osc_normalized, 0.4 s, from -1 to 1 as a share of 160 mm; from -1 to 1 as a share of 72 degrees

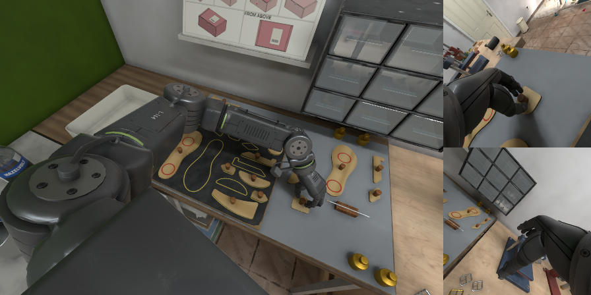R 399 -341 292, 33 9 -94, 91 24 34, 81, tips 13 -10 103, 18 89 104, 3 90 105, -11 90 102, -24 88 86. L 456 18 41, 0 0 -100, 9 100 0, 20, tips 13 -22 104, 20 -54 106, 5 -56 105, -8 -33 56, -18 -33 50. Base. Head 40 52. Camera 110 47 612, 47 40 -79, 64 -77 0

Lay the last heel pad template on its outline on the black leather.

[0.000, 0.000, 0.000, 0.000, 0.000, 0.000, -1.00, 0.000, 0.000, 0.000, 0.000, 0.000, 0.000, 0.000, 0.000, 0.000, 0.000, 0.000, 0.000, 0.000, 0.000, 0.000, 0.000, 0.000, -0.008, 0.000, 0.000, 0.000, 0.81, 0.001, -0.018, 0.000, 0.000, 0.041, -0.002, 0.000, 0.040, 0.001, 0.000, 0.000, 0.000, 0.000, 0.000, 0.000, 0.000, 0.000, 0.000, 0.000, 0.000]
